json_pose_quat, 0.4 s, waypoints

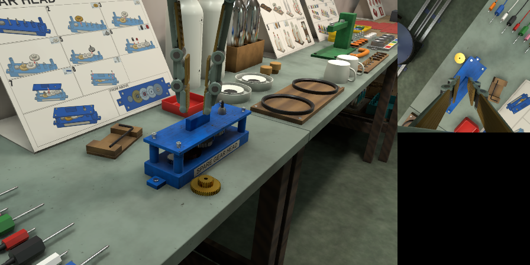R 807 316 128, 0 0 -100, 86 52 0, 26. Base. Camera 464 774 331, 53 -73 -42, -80 -60 4
{"arm": {"position": [0.807, 0.316, 0.128], "rotation": [0.000, -0.492, -0.870, -0.001], "gripper": 0.026}, "base": [0.000, 0.000, 0.000]}

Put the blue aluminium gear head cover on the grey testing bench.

{"arm": {"position": [0.814, 0.290, 0.122], "rotation": [0.000, -0.675, -0.738, -0.001]}}
